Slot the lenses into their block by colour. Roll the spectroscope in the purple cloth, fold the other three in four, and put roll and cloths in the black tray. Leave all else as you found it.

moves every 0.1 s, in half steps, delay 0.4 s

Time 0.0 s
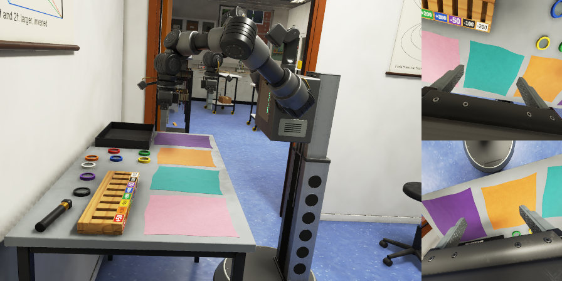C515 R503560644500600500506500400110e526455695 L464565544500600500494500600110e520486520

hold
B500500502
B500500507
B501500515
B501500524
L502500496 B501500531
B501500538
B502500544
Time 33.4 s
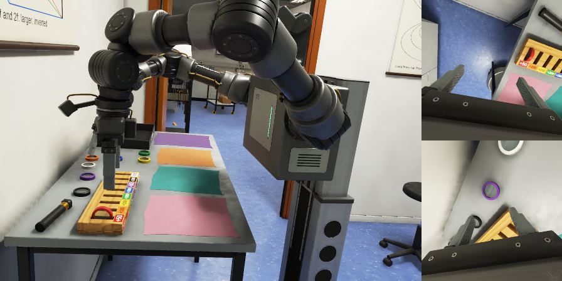C515 R410594534473594480553532578072e459510599 L454565414500600500482500598110e513486396

R468502580518480523500
R468502580518480523500e517518557
R468502580518482523500
R467506577519482521500
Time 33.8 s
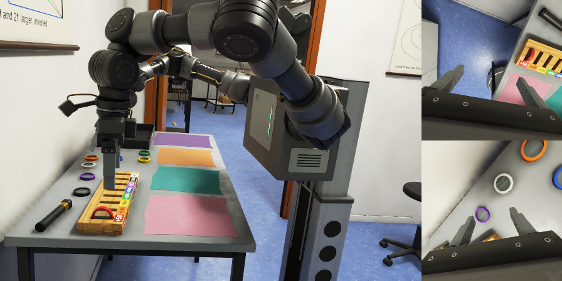C515 R403595552460591488536527589072e461509608 L454565414500600500482500598110e513486397

R467508573519480521500e519526552
R465518561519480521500e518538549
R464530550517482522500e509544534
R467546532514484519500e502550520
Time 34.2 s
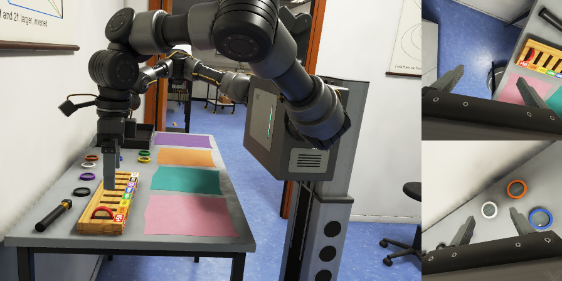C515 R396596569447584494518519597072e465512620 L454565414500600500482500598110e513486397

R473554517512488514500e499558513
R482552506507492509500e496552505
R489540500502496505500
R496526498501498503500
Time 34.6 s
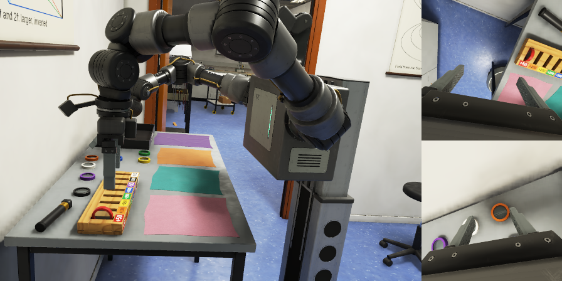C515 R389600583435576496502506600072e469519629 L454565414500600500482500598110e513486397

R501514498
R503512499
R500510500
hold
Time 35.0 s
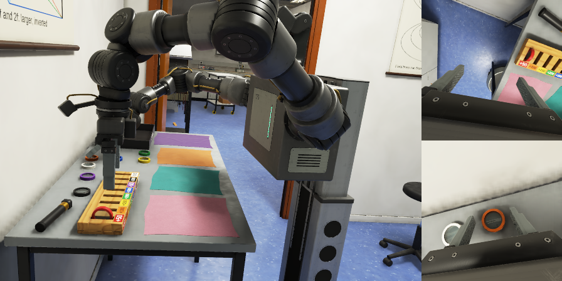C515 R384610585430571496495500600072e468529631 L454565414500600500482500598110e513486397

hold
hold
hold
hold
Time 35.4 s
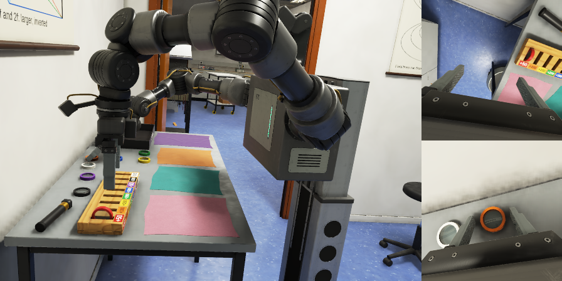C515 R384613585430571496495500600072e468531630 L454565414500600500482500598110e513486397

R500500500500500500495
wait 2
R500500500500500500495
hold
R500500500500500500495
hold
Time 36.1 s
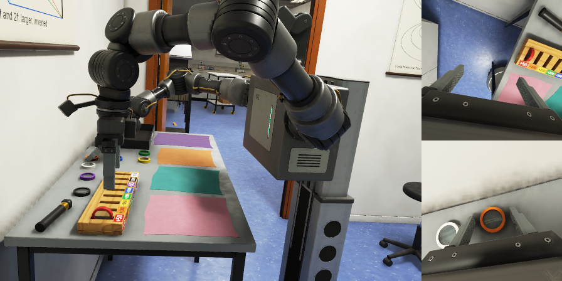C515 R384613585430571496495500600069e468531630 L454565414500600500482500598110e513486397

R502500501500500500495
hold
R500500500500500500495
hold
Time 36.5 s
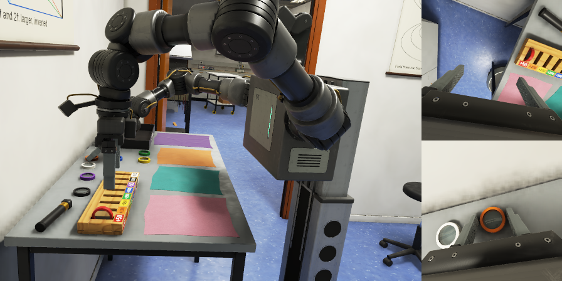C515 R384613585430571496495500600059e468531630 L454565414500600500482500598110e513486397

R501498498500500500495
hold
R500500500500500500495
hold
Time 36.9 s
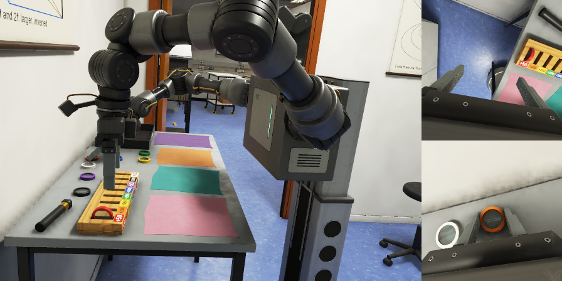C515 R384613585430571496495500600051e468531630 L454565414500600500482500598110e513486397

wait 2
R500482500
R501462498498502499500
R505442493495504496500
R511432485495506491500
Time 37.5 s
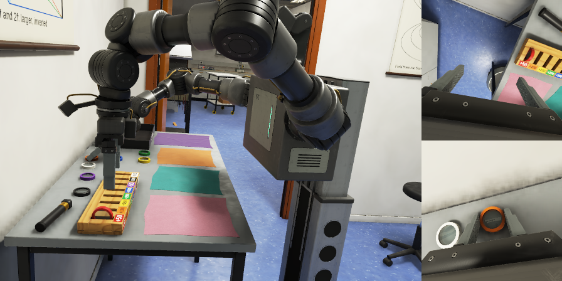C515 R384613585430571496495500600051e468531630 L454565414500600500482500598110e513486397

R515428474490512487500
R523436462485516483500
R527454451484518480500e487458464
R529470441483520478500
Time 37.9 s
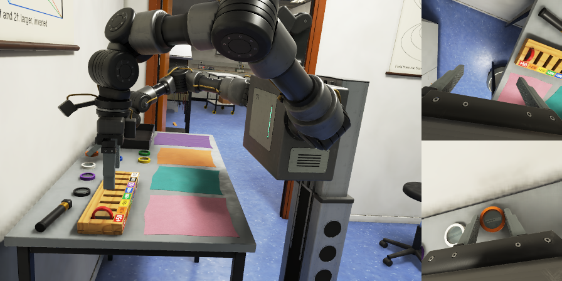C515 R384606585430572496496502600051e468527631 L454565414500600500482500598110e513486397

R532486431482520477500
R535496428482520477500
R535502428482520477500
R536500426481520479500
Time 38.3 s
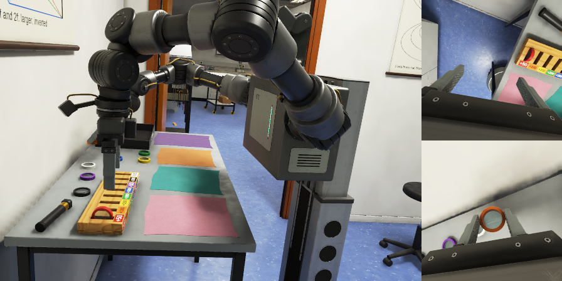C515 R389593577438579495507511599051e467518627 L454565414500600500482500598110e513486397

R537500424481520479500
R534498425481520479500e485494453
R534500425482518477500
R534498425482518477500
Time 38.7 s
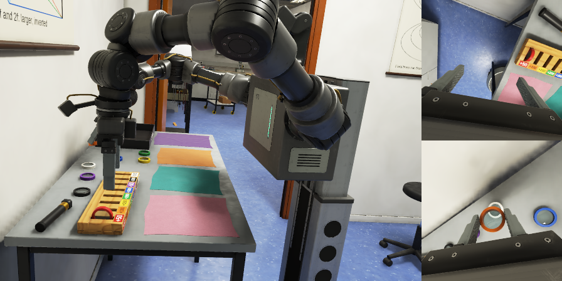C515 R396591562452587492525522594051e463515616 L454565414500600500482500598110e513486397

R536498426481520479500
R536498426481520479500
R536498426481518479500
R537498424483518478500
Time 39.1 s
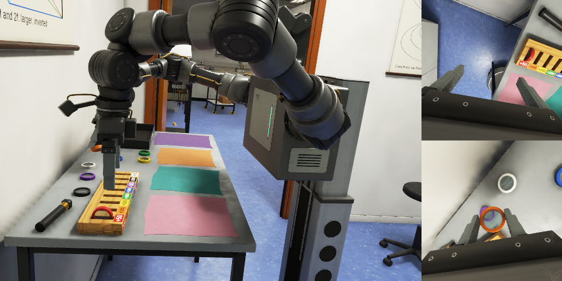C515 R403591546464592486543530585051e459515606 L454565414500600500482500598110e513486397

R534498425483520478500
R533496423481520479500
R535498423481520479500
R534496425481520479500e495514470
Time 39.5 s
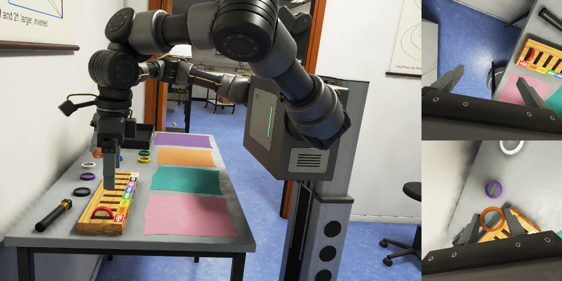C515 R411591529477594477560533573051e457517598 L454565414500600500482500598110e513486397

R533496427481520479500
R534496425481518479500
R535496423481518479500
R534496425481520479500
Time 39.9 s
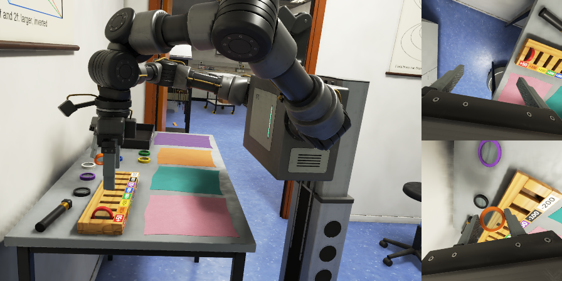C515 R418591513488594467575530559051e455521589 L454565414500600500482500598110e513486397

R532494425481520479500
R532494425481520479500
R532496425481520479500
R530498424481520479500
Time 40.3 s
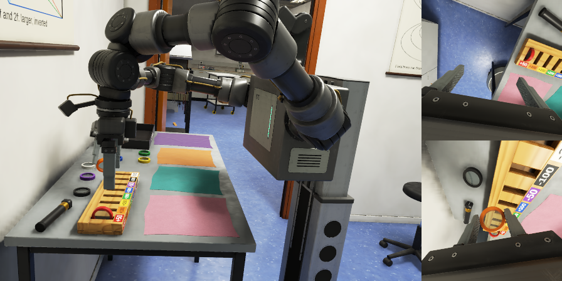C515 R426590496497589455587524543051e454526583 L454565414500600500482500598110e513486397

R528506425481518479500
R521518431482518481500
R516532442485514485500
R511542455489510489500e508544477
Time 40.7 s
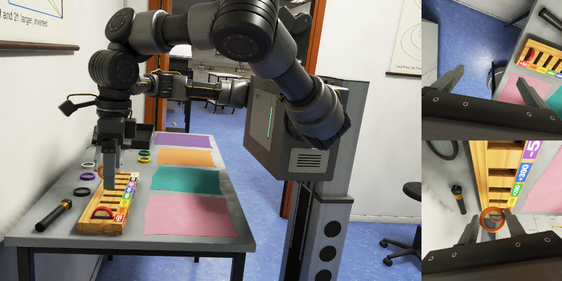C515 R432589480503582443595515526051e454533576 L454565414500600500482500598110e513486397

R504542471494508493500e506530485
R502536486497504497500
R501520494
R501506498
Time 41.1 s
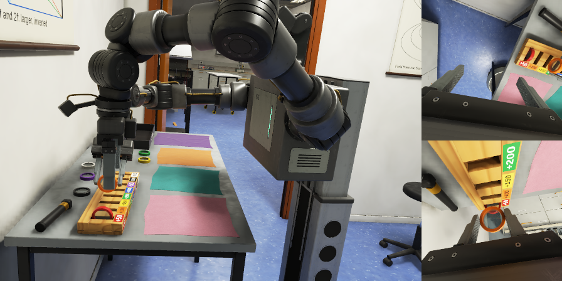C515 R437593465506573432599503513051e455544569 L454565414500600500482500598110e513486397

hold
hold
hold
R499502502498502499500
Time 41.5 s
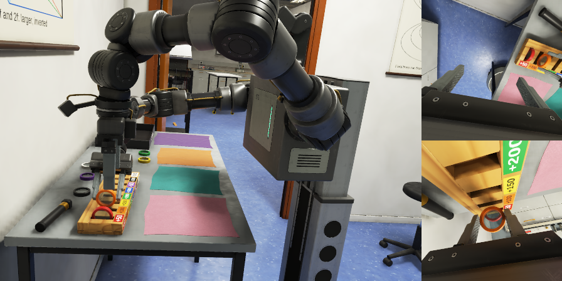C515 R438600460506571430600500509051e456549566 L454565414500600500482500598110e513486397

R499506502
R501506503
R499506502
R500506500
R500506500
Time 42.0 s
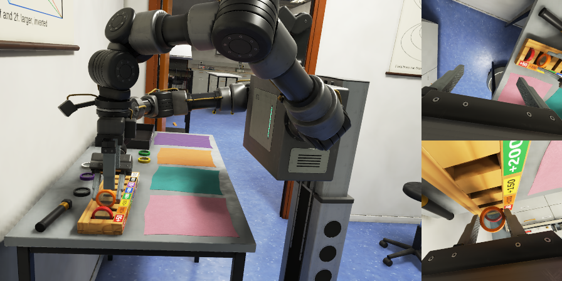C515 R438601460506571430600500508051e456549567 L454565414500600500482500598110e513486397

R500506500
R500506500
R502506501
R502506501
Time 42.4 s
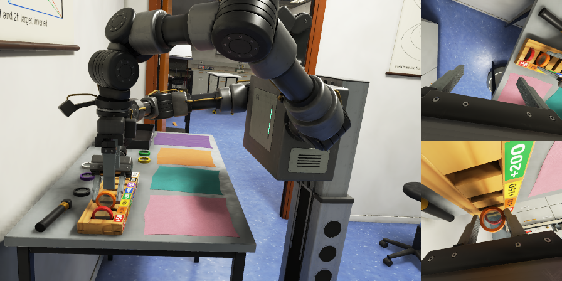C515 R438602460506571429600500508051e456551567 L454565414500600500482500598110e513486397

R499506502
R499506502
R500506500
R500506500
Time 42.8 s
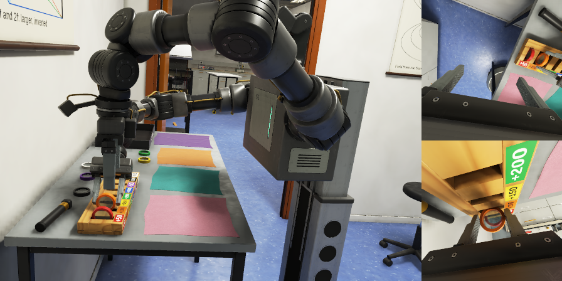C515 R438604460506571429600500508051e456552567 L454565414500600500482500598110e513486397

hold
hold
hold
R500500500500500500522
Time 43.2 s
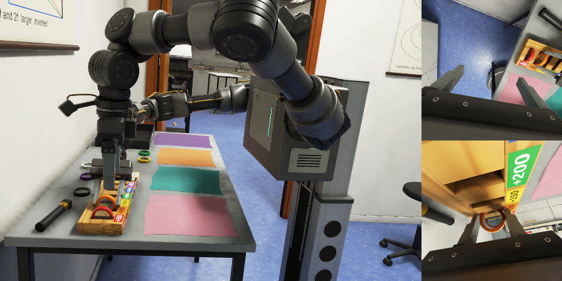C515 R437605461506570429600500508051e456552567 L454565414500600500482500598110e513486397

hold
hold
hold
hold
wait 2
